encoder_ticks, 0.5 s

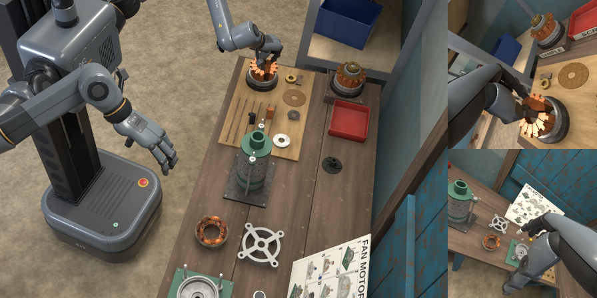R joints 39 101 0 128 97 -86 48, 478 -288 1184, 0 0 -100, 100 0 0, 96, tips 17 -13 122, 29 106 123, 6 107 125, -18 107 121. L joints 102 85 -115 119 59 -86 108, 556 391 951, -11 21 -97, -59 -80 -11, 1, tips 17 -34 123, 24 -57 125, 6 -45 64, -14 -43 57. Torso joints 590. Base. Camera 877 -877 2143, -20 56 -80, 91 41 5
2495,3203,2043,3501,3148,1074,2596,96,17,-13,122,29,106,123,6,107,125,-18,107,121,3206,3018,742,3408,2718,1069,3274,1,17,-34,123,24,-57,125,6,-45,64,-14,-43,57,590,0,0,2048

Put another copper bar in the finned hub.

2491,3204,2048,3501,3149,1075,2596,96,17,-13,122,29,106,124,6,107,125,-18,107,121,3166,2987,737,3384,2707,1088,3303,0,20,-44,120,23,-48,122,6,-45,64,-13,-43,57,591,0,0,2048
